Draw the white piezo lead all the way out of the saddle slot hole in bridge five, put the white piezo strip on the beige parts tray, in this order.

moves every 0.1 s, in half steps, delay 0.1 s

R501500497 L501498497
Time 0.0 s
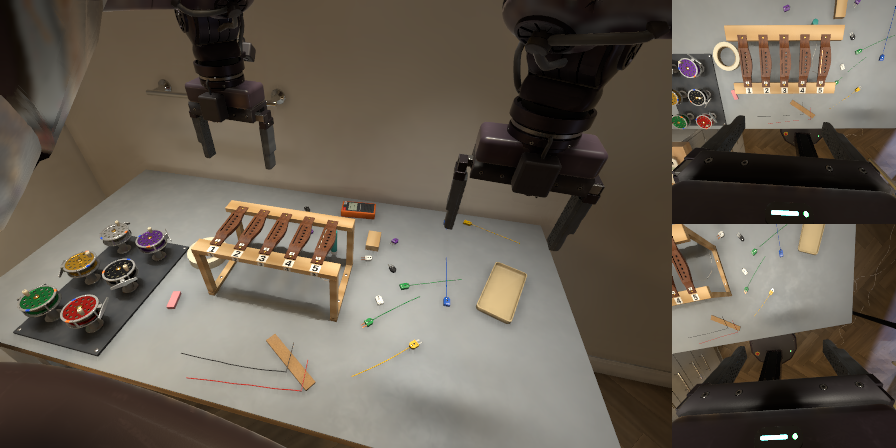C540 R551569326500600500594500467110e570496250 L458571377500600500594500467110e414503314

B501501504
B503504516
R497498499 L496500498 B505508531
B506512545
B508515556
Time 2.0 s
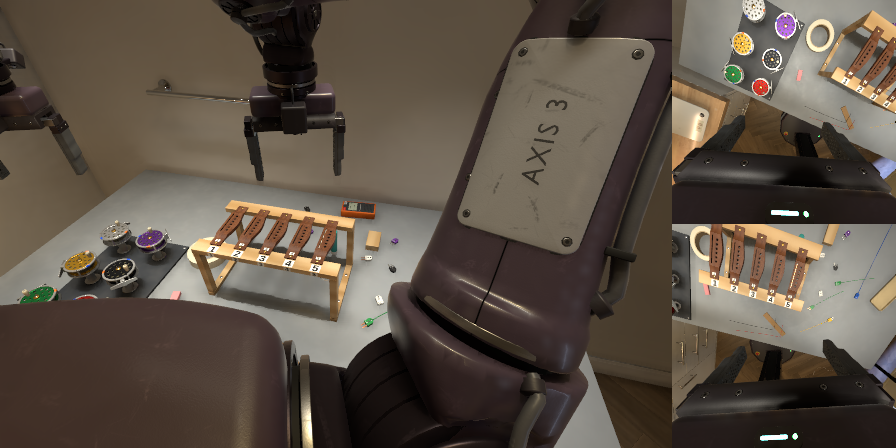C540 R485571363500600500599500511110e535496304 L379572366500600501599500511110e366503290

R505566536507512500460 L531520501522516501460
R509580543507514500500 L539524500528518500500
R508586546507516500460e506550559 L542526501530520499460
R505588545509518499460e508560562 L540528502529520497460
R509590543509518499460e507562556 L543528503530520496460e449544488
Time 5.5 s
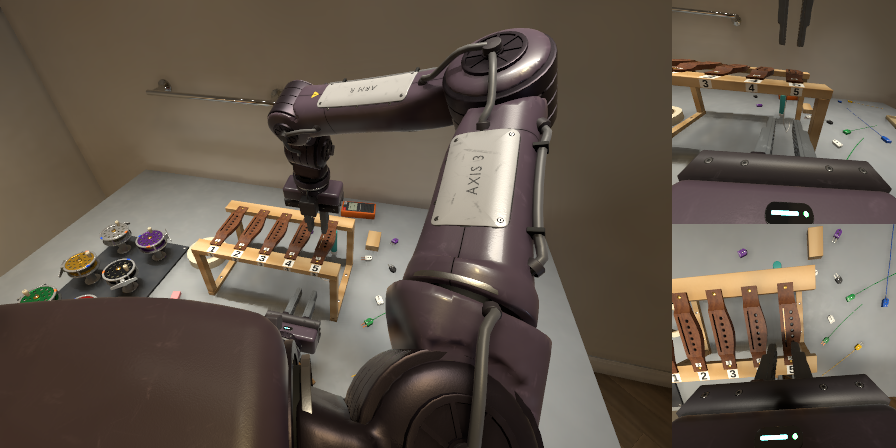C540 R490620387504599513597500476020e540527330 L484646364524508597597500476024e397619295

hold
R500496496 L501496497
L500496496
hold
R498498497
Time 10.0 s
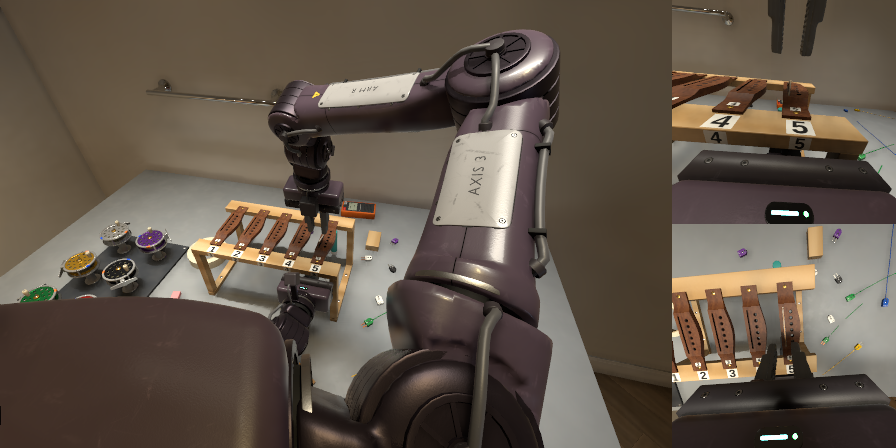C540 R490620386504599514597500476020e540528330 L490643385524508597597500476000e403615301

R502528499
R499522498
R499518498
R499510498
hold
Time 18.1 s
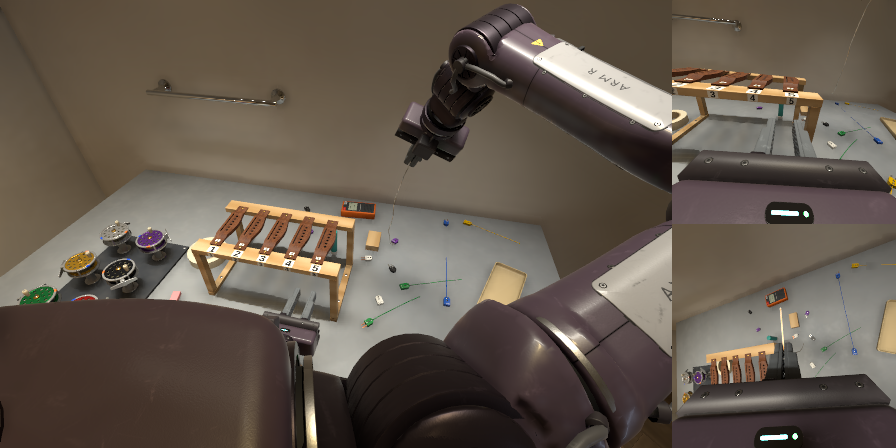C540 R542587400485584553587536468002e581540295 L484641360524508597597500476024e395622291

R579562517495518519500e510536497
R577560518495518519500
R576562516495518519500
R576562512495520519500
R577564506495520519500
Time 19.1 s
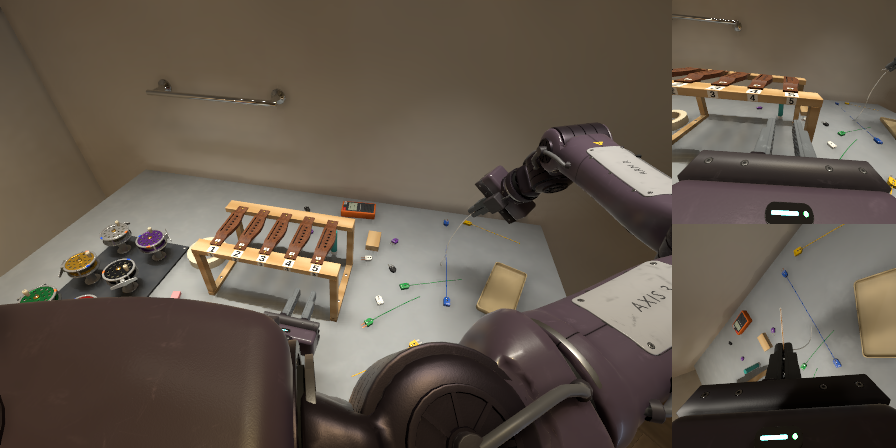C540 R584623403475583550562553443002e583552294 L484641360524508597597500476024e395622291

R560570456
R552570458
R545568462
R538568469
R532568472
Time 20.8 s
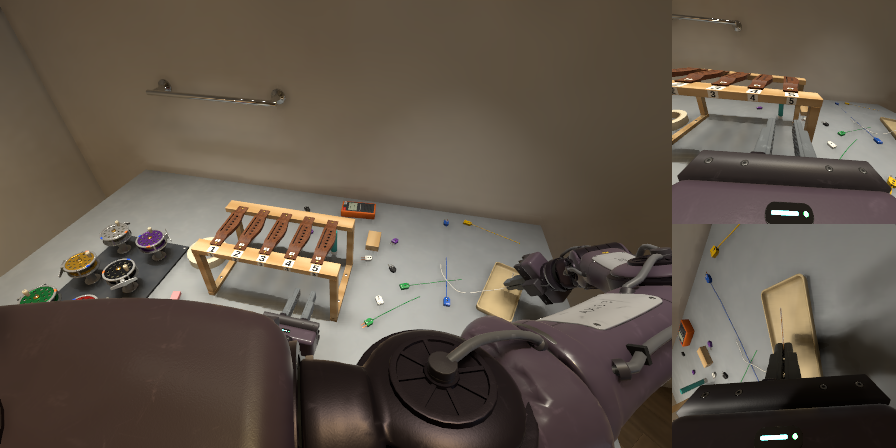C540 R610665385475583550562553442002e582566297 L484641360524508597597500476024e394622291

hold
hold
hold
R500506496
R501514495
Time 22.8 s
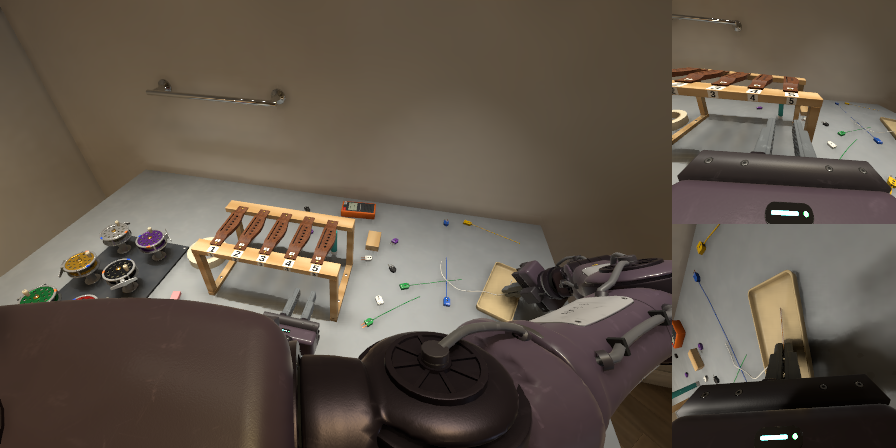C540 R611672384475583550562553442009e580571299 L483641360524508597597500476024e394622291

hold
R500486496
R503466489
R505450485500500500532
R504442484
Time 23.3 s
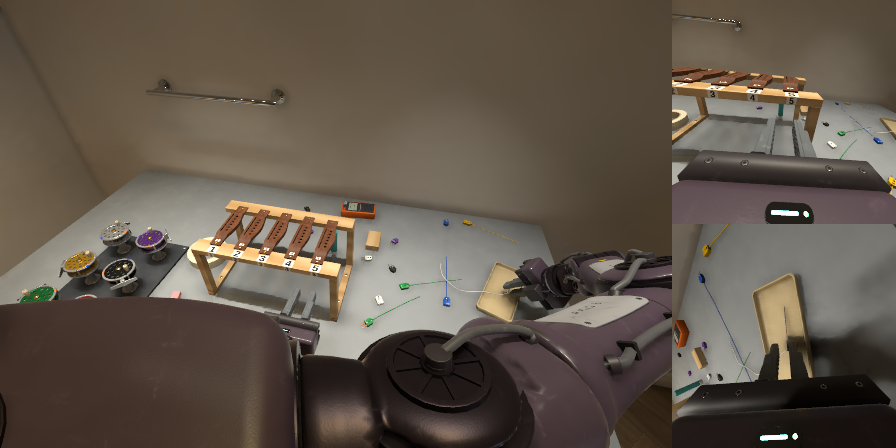C540 R612667383475583550562553442021e581569297 L484641360524508597597500476024e394622291

R503430482
R507414480500500500500
R507414480
R503430482
R500456488
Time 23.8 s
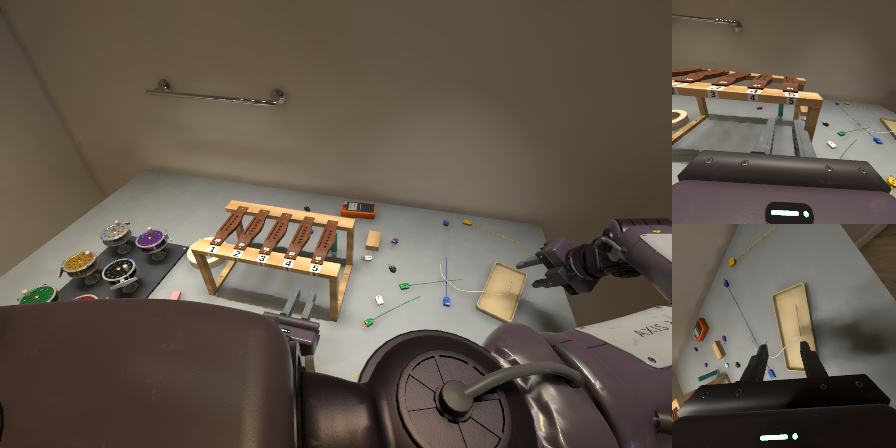C540 R614647379476583551562554442046e586560286 L484641360524508597597500476024e394622291

R500480496
hold
hold
hold
hold
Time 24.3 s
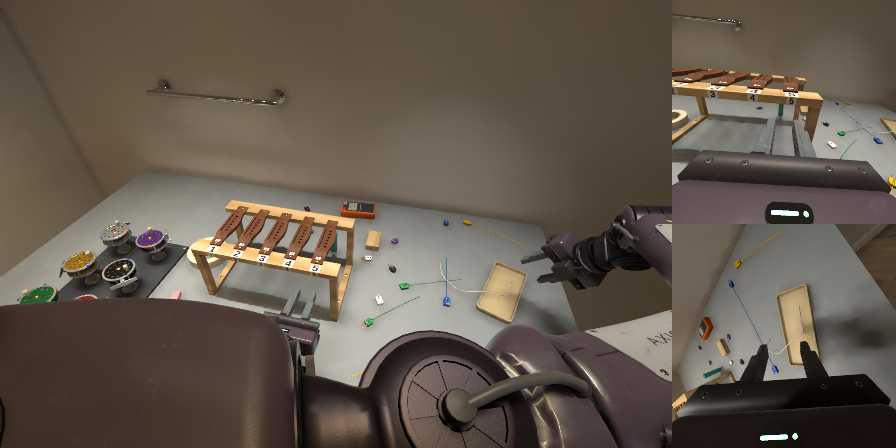C540 R614644378475583550562553442046e587559284 L484641360524508597597500476024e394622291

hold
R495498496
hold
hold
hold
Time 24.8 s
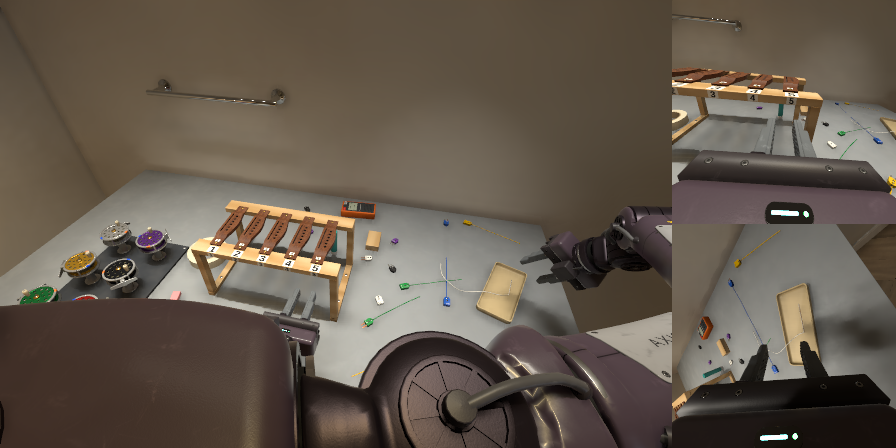C540 R614644378475583550562553442046e587559284 L484641360524508597597500476024e394622291

hold
hold
R498496497
hold
hold
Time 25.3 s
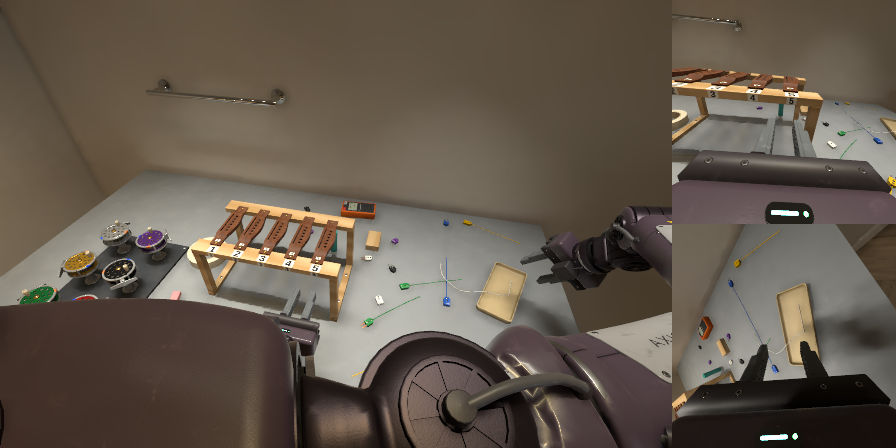C540 R614644378475583550562553442046e587559283 L484641360524508597597500476024e394622291

hold
hold
hold
hold
hold
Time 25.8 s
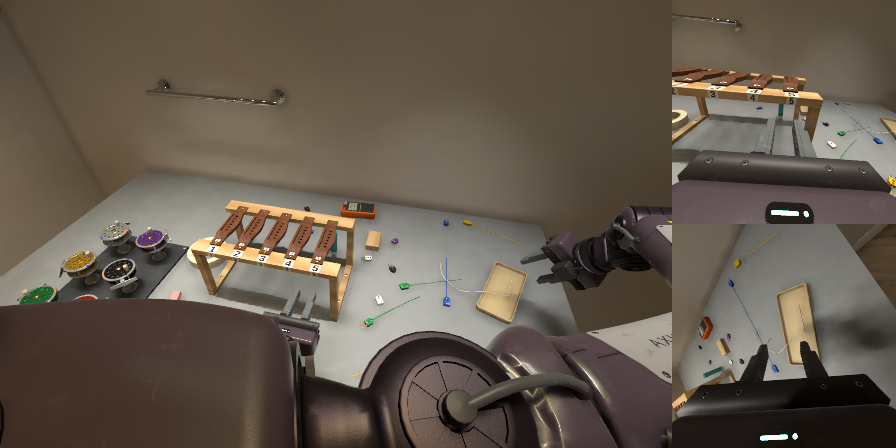C540 R614644378475583550562553442046e587559283 L484641360524508597597500476024e394622291

hold
hold
hold
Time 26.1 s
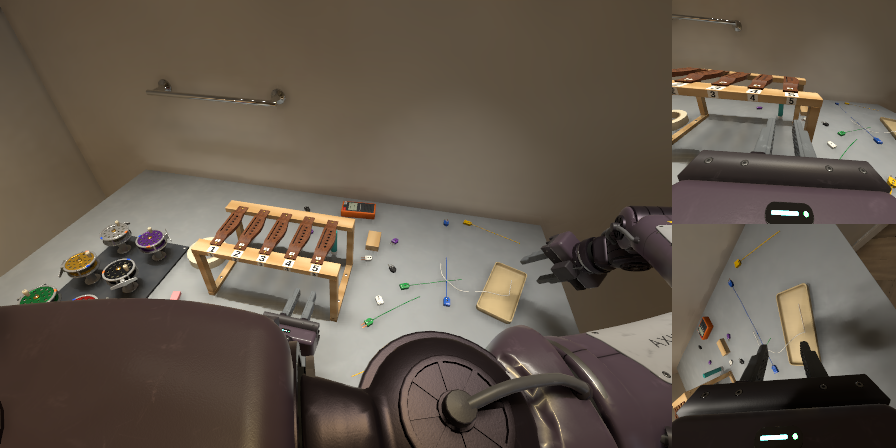C540 R614644378475583550562553442046e587559283 L484641360524508597597500476024e394622291

hold
hold
hold
hold
hold
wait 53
done
